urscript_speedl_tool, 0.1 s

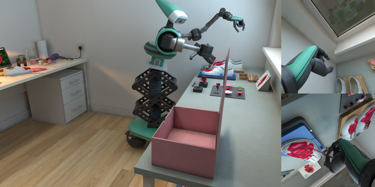R 631 422 1932, 45 25 -85, 61 62 50, 0, tips 18 36 106, 19 53 108, 7 45 63, -10 43 56, -22 42 51. L 859 154 2027, 35 94 -3, -93 35 11, 13, tips 15 -27 124, 15 -67 125, 6 -43 74, -10 -40 66, -21 -39 60. Base. Camera 519, -1 34 94, 100 2 0

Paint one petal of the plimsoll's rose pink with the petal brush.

speedl(in_tool([-0.024, -0.002, 0.077, 0.00, 0.00, 0.00]), a=5) # right
rq_move(255) # right
set_thumb([0.000, 0.000, 0.000]) # right
set_index([0.000, 0.000, 0.000]) # right
set_middle([0.000, 0.000, 0.000]) # right
set_ring([0.000, 0.000, 0.000]) # right
set_little([0.000, 0.000, 0.000]) # right
speedl(in_tool([0.000, 0.000, 0.000, 0.00, 0.00, 0.00]), a=5) # left
rq_move(219) # left
set_thumb([0.000, 0.000, 0.000]) # left
set_index([0.000, 0.000, 0.000]) # left
set_middle([0.000, 0.000, 0.000]) # left
set_ring([0.000, 0.000, 0.000]) # left
set_little([0.000, 0.000, 0.000]) # left
set_base([0.000, 0.000, 0.00])
